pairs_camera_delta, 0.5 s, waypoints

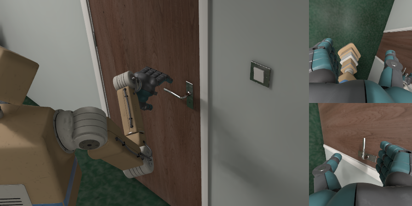R 3 -52 1892, 44 11 89, 38 -92 -8, 119, tips 0 -76 181, 43 69 183, 14 69 183, -14 69 183, -43 69 183. L -763 -62 1459, -2 60 80, 49 -69 53, 156, tips 0 97 180, 43 -93 183, 14 -93 183, -14 -93 183, -43 -93 183. Camera 2224, -8 -78 -62

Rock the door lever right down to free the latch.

R: position x=+37 y=-13 z=+46 rotation rx=+0.3 ry=-0.3 rz=+0.0 grip=-39 thumb thumb_x=+0 thumb_y=+19 thumb_z=+0 index index_x=+0 index_y=-22 index_z=+0 middle middle_x=+0 middle_y=-22 middle_z=+0 ring ring_x=+0 ring_y=-22 ring_z=+0 little little_x=+0 little_y=-22 little_z=+0 | L: position x=+0 y=+0 z=+0 rotation rx=-0.1 ry=-0.1 rz=+0.1
